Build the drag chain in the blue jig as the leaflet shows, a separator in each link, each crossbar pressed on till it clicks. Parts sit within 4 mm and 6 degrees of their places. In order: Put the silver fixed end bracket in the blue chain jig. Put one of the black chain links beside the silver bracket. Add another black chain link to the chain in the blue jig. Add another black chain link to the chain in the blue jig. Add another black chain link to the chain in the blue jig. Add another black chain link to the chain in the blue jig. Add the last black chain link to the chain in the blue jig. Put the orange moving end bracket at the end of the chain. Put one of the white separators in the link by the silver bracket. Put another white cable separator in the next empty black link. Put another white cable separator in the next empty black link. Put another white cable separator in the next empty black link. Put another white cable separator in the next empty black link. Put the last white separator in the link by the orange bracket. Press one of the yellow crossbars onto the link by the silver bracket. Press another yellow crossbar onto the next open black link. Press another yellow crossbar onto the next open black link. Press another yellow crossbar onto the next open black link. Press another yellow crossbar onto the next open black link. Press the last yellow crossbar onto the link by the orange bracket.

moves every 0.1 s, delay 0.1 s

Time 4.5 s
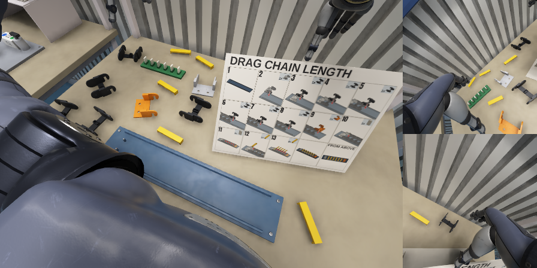C560 R572564352500600500555500584096t515488623i521606624m504606625r487607622l472604602e603530265 L457552371500600500445500416096t515512623i521394624m504394625r487393622l472396602e390552316

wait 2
Li501500500r500511501l500502501
Li502500500m501500500r500542494l502524507
Li502500500m502500500r502563467l506554496
Lr503550448l507561468
Ll505538455
Ll501511465
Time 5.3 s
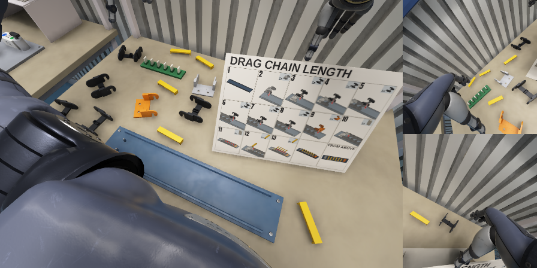C560 R572564352500600500555500584096t515488623i521606624m504606625r487607622l472604602e603530265 L457552371500600500445500416096t515512623i523395624m506394625r489457590l477451597e390552316

Ll500500486
Lr500500495l501500495
R506498499 Ll501499497
R514496497 Lr500500498l501500498
R528492494 Lr500500499l500499499
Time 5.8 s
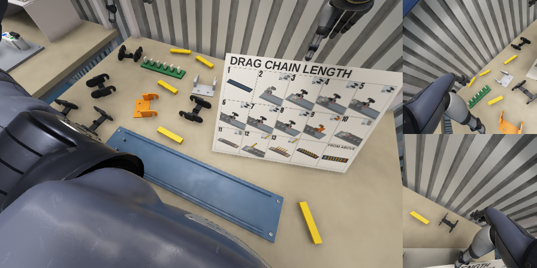C560 R572564352500600500555500584096t515488623i521606624m504606625r487607622l472604602e604530265 L457552371500600500445500416096t515512623i523394624m506394625r490460567l479462561e390552316

R541488492
R551485490
R556483489
R559483488
R559483488
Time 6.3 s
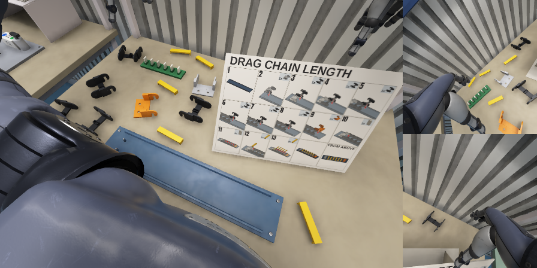C560 R595557348500600500555500584096t515488623i521606624m504606625r487607622l472604602e613529255 L457552371500600500445500416096t515512623i523394624m506394625r490460566l479461560e390552316

R559484487
R558485485
R552492475
R544502462
R531512451
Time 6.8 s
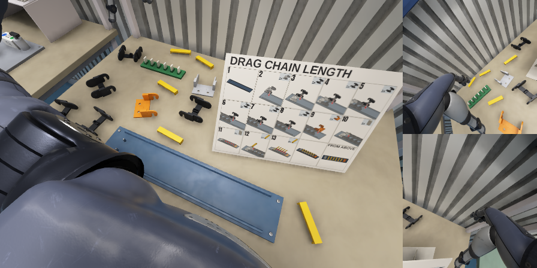C560 R626550339500600500555500584096t515488623i521606624m504606625r487607622l472604602e621529242 L457552371500600500445500416096t515512623i523394624m506394625r490460566l479461560e390552316

R518519445
R511523443
R509524443
R508525444
R508525443
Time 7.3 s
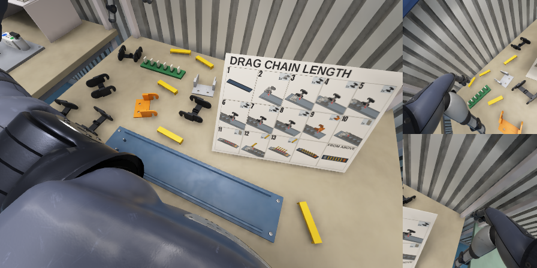C560 R637560310500600501555499584096t515488623i521606624m504606625r487607622l472604602e632538213 L457552371500600500445500416096t515512623i523394624m506394625r490460566l479461560e390552316

R508525443
R509524443
R509524443
R508524443
R508523446
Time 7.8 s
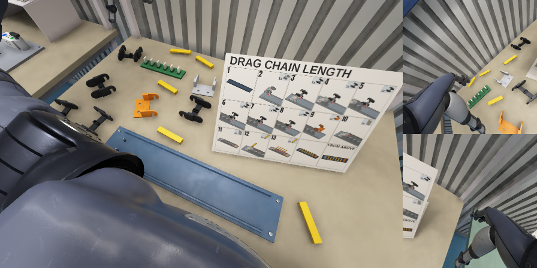C560 R642574279500600500555499584096t515488623i521606624m504606625r487607622l472604602e629546180 L457552371500600500445500416096t515512623i523394624m506394625r490460566l479461560e390552316

R508521450
R506518460
R505513472 L500500500
R503507484
hold
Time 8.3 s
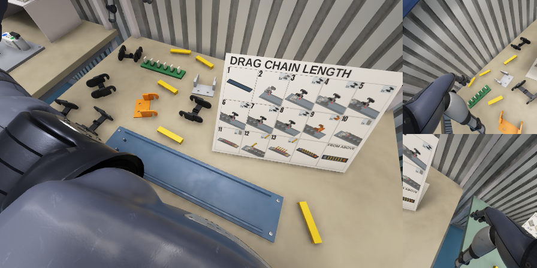C560 R646584255500600500555500584096t515488623i521606624m504606625r487607622l472604602e617548156 L457552371500600500445500416096t515512623i523394624m506394625r490460566l479461560e390552316

hold
R500500500
R500500500
R500498500 L500498500
R500495500e500497501 L500495500e500495500
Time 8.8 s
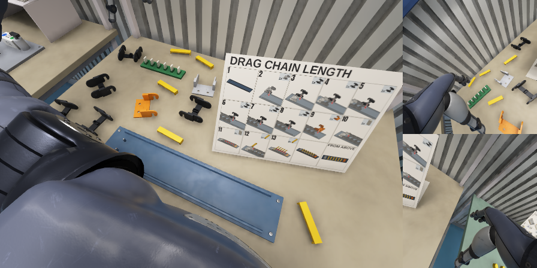C560 R646584253500600500555500584096t515488623i521606624m504606625r487607622l472604602e616548155 L457552371500600500445500416096t515512623i523394624m506394625r490460566l479461560e390552316

R500490500e500491500 L500490500e500490500
R500485500e500486500 L500485500e500485500
R500480500e501484501 L500480500e499479499
R500478500e501483501 L500478499e499477499
R500480500e500482500 L500480499e500480500
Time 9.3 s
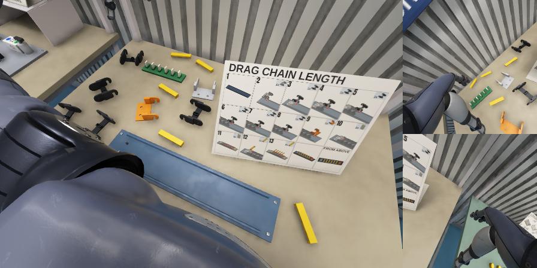C560 R646582253500600500555500584096t515488623i521606624m504606625r487607622l472604602e616548155 L457550371500600500445500416096t515512623i523394624m506394625r490460566l479461560e390550316

R500483500e500482500 L500482500e500483500
R499482500e500482500 L500482501e500482500
R499482500e500482500 L500482500e500482500
R500483500e500482500 L500483500e500483500
R500483500e500482500 L500483500e500484500
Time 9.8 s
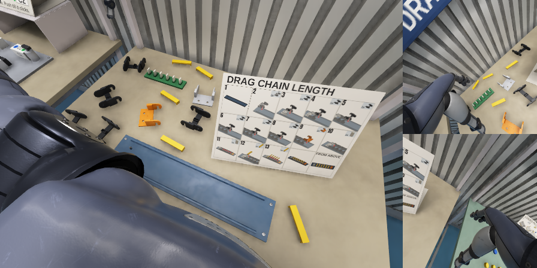C560 R646583253500600500555500584096t515488623i521606624m504606625r487607622l472604602e616549155 L457550371500600500445500416096t515512623i523394624m506394625r490460566l479461560e390550316

R500481500e500482500 L500480500e500481500
R500480500e500481500 L500480500e500480500
R500481500e500481500 L500482500e500482500
R500482500e500481500 L500482500e500482500
R500482500e500481500 L500482500e500482500
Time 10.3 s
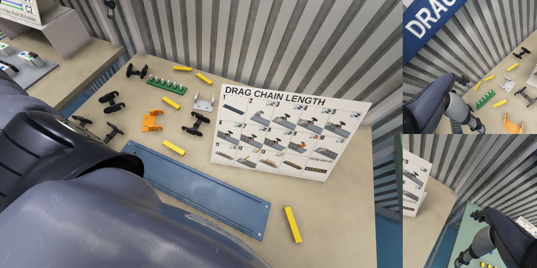C560 R646583253500600500555500584096t515488623i521606624m504606625r487607622l472604602e616549155 L457550371500600500445500416096t515512623i523394624m506394625r490460566l479461560e390550316

R500481500e500481500 L500482500e500482500
R500482500e500482500 L500482500e500483500
R500482500e500482500 L500482499e500483500
R500481500e500482500 L500481500e500481500
R500482500e500481500 L500482500e500482500
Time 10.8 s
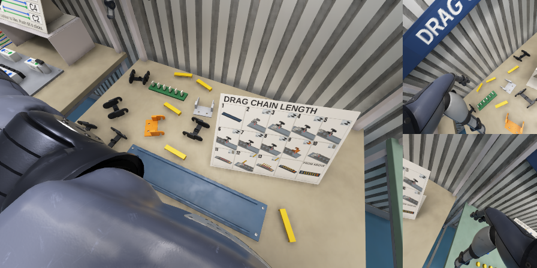C560 R646582253500600500555500584096t515488623i521606624m504606625r487607622l472604602e616550155 L457550371500600500445500416096t515512623i523394624m506394625r490460566l479461560e390551316

R500482500e500481500 L499482500e500482500
R500482499e500482500 L500482500e500483500
R500482499e500482500 L500481500e500481500
R500482500e500482500 L500481500e500482500
R500482500e500482500 L500482500e500482500
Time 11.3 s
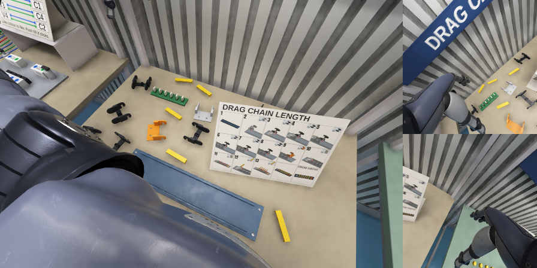C560 R646583253500600500555500584096t515488623i521606624m504606625r487607622l472604602e616549155 L457550371500600500445500416096t515512623i523394624m506394625r490460566l479461560e390550316

R500482500e500481500 L500482500e500482500
R500485500e500481500 L500485500e500486500
R500489500e499484499 L500490500e501492501
Re500491499 L500495500e501497501
hold
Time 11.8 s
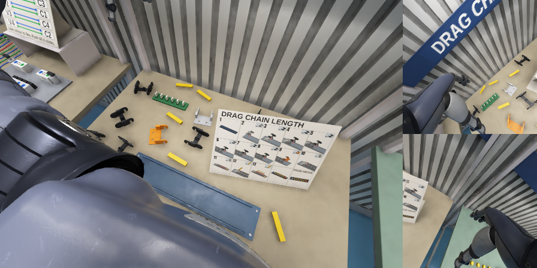C560 R646584253500600500555500584096t515488623i521606624m504606625r487607622l472604602e616549155 L457552371500600500445500416096t515512623i523394624m506394625r490460566l479461560e390552316

R500499500
hold
hold
L503507500500503500500
L507518502500506500500
L513533504500510500500
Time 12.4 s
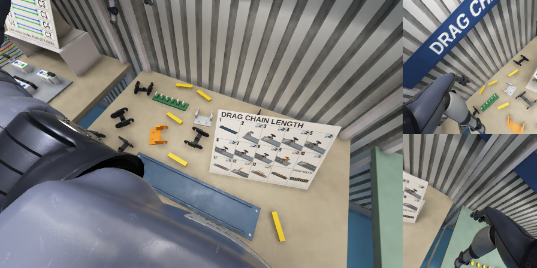C560 R646584253500600500555500584096t515488623i521606624m504606625r487607622l472604602e616549155 L458554371500600500443500418096t515512623i523394624m506394625r490460566l479461560e390553316

L518544506500513500500
L521552508500515500500
L523556507500517500500e505526498
L523557507501518499500e505522498
L524557507501518499500e508521501
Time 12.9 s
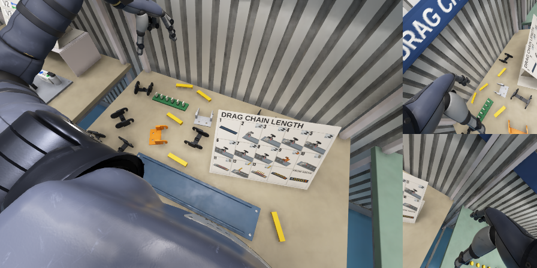C560 R646585253500600500555500584096t515488623i521606624m504606625r487607622l472604602e616549155 L468581374500600500423499437096t515512623i523394624m506394625r490460566l479461560e393567317

L524557507500517500500e513525505
L524557508500517500500e518530506
L524558508500518499500e523534506
L524557508501518499500
L524557508501518500500
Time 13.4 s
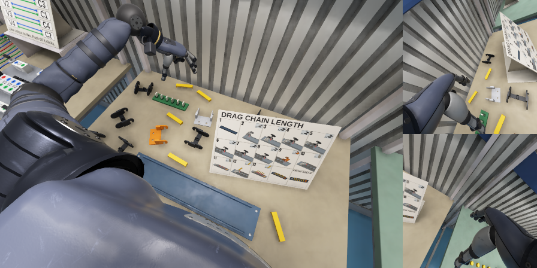C560 R646584253500600500555500584096t515488623i521606624m504606625r487607622l472604602e616549155 L483616379500600500405500469096t515512623i523394624m506394625r490460566l479461560e404585320

L523557507501517500500
L523557507501517500500
L523558507500518500500
L524557508500518500500
L524556507501517500500
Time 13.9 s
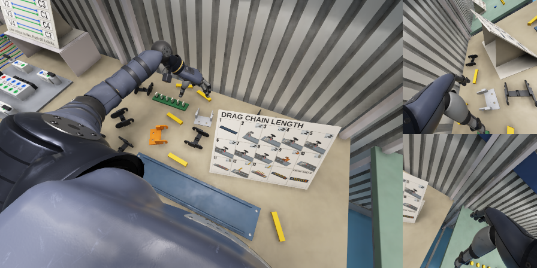C560 R646584253500600500555500584096t515488623i521606624m504606625r487607622l472604602e616549155 L494644382500600499400500499096t515512623i523394624m506394625r490460566l479461560e420597323

L522553507501516500500
L518548506501514500500
L511537504501509500500
L505525501501504500500
L501512500
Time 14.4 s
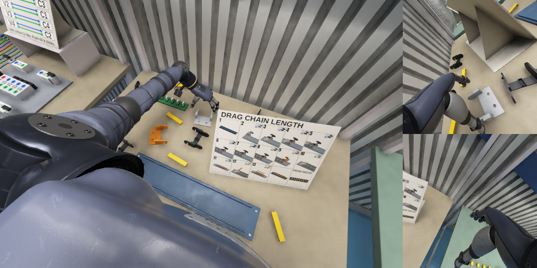C560 R646585253500600500555500584096t515488623i521606624m504606625r487607622l472604602e615549155 L503670385500600499403500523096t515512623i523394624m506394625r490460566l479461560e443603328

hold
L499500500
hold
L500501500
L500507499
L500515498500501500500
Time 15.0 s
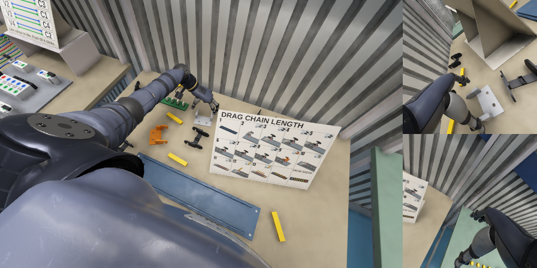C560 R646584253500600500555500584096t515488623i521606624m504606625r487607622l472604602e616549155 L504672385500600500403500523096t515512623i523394624m506394625r490460566l479461560e445604328

L500520498
L500521500
L500519500
L500514501
L500507500
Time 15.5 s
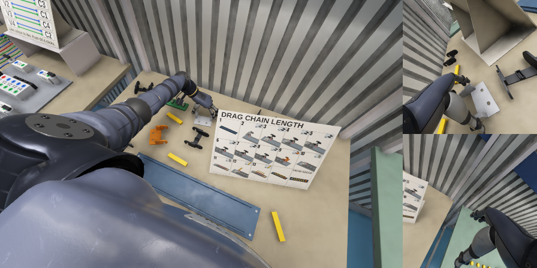C560 R646584253500600500555500584096t515488623i521606624m504606625r487607622l472604602e616549155 L504681385500600500403500524096t515512623i523394624m506394625r490460566l479461560e452604328

hold
hold
hold
Lt500496501i500507501m500504500
Li500508501m500505500
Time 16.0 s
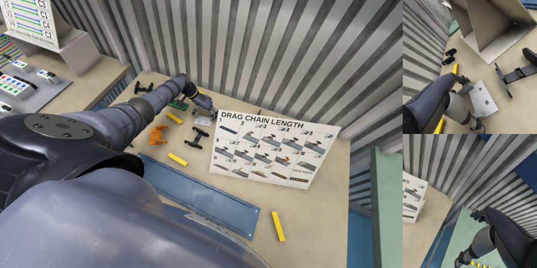C560 R646584253500600500555500584096t515488623i521606624m504606625r487607622l472604602e616549155 L504683385500600500403500524096t515511623i523396625m506395625r490460566l479461560e453604328

Lt500496501i501507501m500505500
Lt500493500i501499500m500505500
Lt500498500m500505500
Li500498500m500505500
L500500500t500498500i500502500m501500500
